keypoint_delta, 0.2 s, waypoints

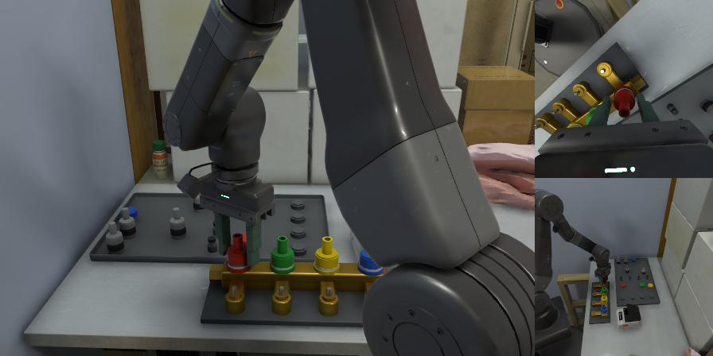R -50 404 653, 0 100 0, -81 0 59, 47. Base. Camera 1228, 0 39 92, 100 1 0

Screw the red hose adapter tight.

R500500500510500557489499443 B500500500
